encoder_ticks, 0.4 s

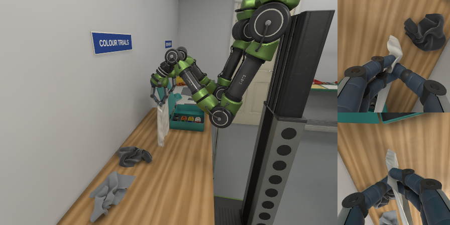R joints -17 12 127 -15 -101 -164, 506 -119 1193, 0 1 -100, -99 12 0, 0, tips 0 -5 146, 12 2 147, -12 5 148. L joints -18 12 127 -18 -102 -161, 505 116 1193, 1 -1 -100, 98 18 1, 0, tips 0 5 145, 12 -5 148, -12 1 146. Torso joints 799. Base. Camera 276 944 1494, 20 -90 -38, -98 -21 0
1852,2187,3494,1873,898,186,0,0,-5,146,12,2,147,-12,5,148,1840,2189,3491,1843,892,217,0,0,5,145,12,-5,148,-12,1,146,799,0,0,2048

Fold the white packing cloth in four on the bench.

1857,2185,3495,1871,900,185,0,0,19,132,12,-15,138,-12,-15,137,1843,2188,3491,1838,891,212,0,0,-16,134,12,15,138,-12,15,138,799,0,0,2048
